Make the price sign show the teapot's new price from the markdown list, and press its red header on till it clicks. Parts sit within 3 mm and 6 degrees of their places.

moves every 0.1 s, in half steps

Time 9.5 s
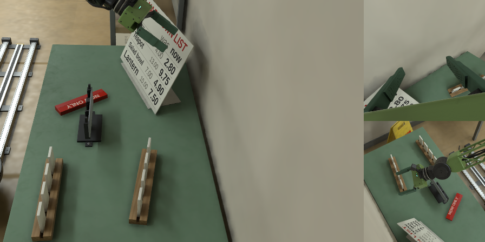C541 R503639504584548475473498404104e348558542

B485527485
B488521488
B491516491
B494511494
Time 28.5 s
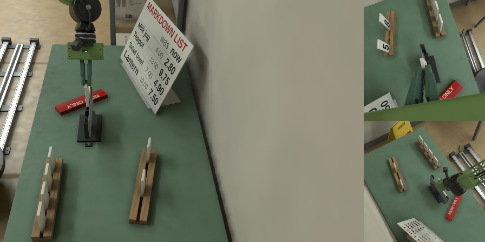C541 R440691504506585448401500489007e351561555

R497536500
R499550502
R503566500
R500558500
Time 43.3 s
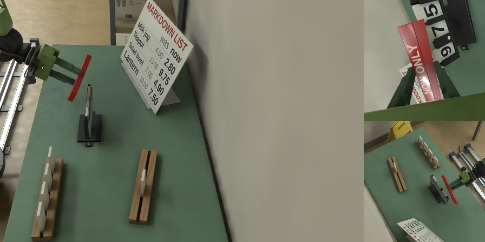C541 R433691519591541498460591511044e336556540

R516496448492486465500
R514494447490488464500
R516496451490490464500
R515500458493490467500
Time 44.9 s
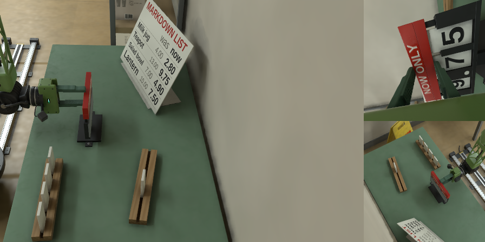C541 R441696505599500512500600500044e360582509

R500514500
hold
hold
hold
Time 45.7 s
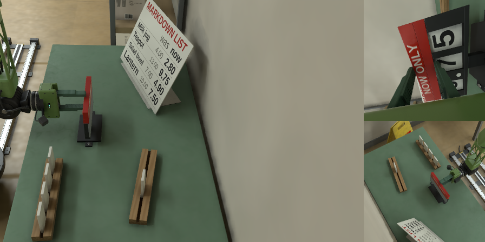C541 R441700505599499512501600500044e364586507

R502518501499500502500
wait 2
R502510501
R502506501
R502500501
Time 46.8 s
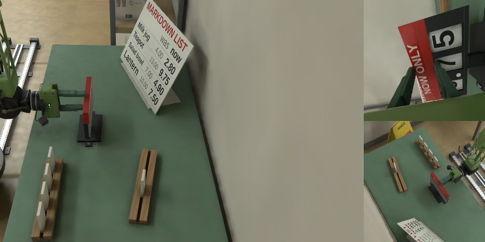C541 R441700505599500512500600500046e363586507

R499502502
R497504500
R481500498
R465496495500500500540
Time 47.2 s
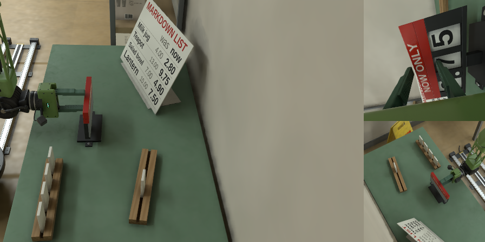C541 R439700505599500512500600500053e362586506

R458480495500500500540
R457464493500500500540
R455448495500498500540
R457446496500498500529
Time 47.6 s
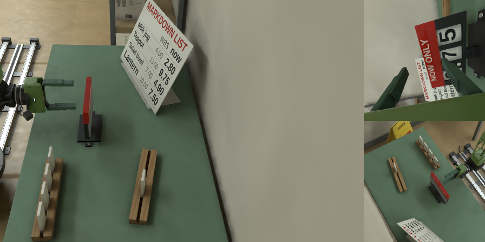C541 R429693504599500512500600500089e353579506

R464454497
R477466497
R490482497
R496494499
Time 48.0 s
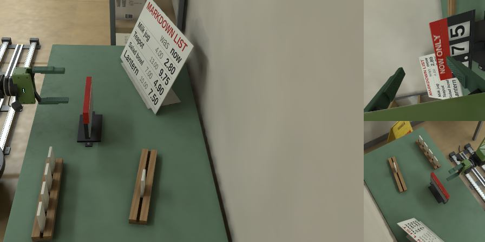C541 R424685503599500512500600500103e345572508

hold
hold
hold
hold
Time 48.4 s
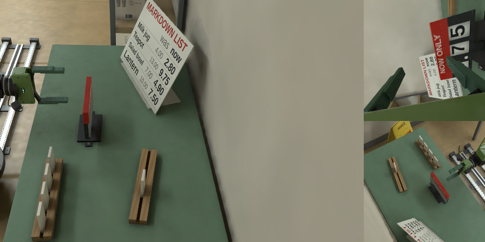C541 R424685503599500513500600500103e345572508

hold
hold
hold
hold
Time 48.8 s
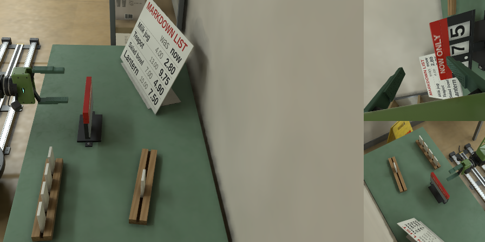C541 R424685503599500513500600500103e345572508

hold
hold
hold
hold
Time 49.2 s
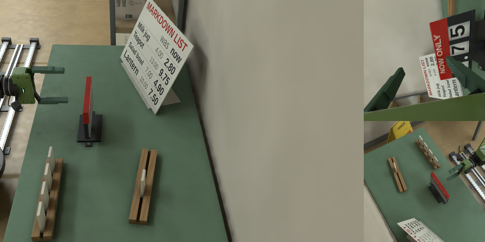C541 R424685503599500513500600500103e345572508

done
